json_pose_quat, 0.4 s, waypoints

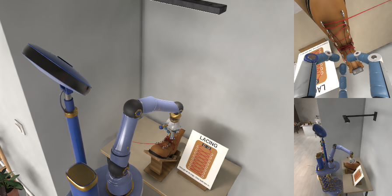R 491 -53 1090, 11 14 -98, 81 56 16, 20, tips 0 -18 132, 15 9 133, -16 9 132. Base. Camera -517 -618 2174, 65 50 -57, 62 -79 2
{"arm": {"position": [0.491, -0.053, 1.090], "rotation": [0.015, 0.461, 0.883, 0.085], "gripper": 0.020, "thumb": [0.000, -0.018, 0.132], "index": [0.015, 0.009, 0.133], "middle": [-0.016, 0.009, 0.132]}, "base": [0.000, 0.000, 0.000]}

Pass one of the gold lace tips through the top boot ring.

{"arm": {"position": [0.491, -0.029, 1.093], "rotation": [0.013, 0.722, 0.692, 0.005], "index": [0.016, 0.009, 0.132], "middle": [-0.016, 0.008, 0.132]}}
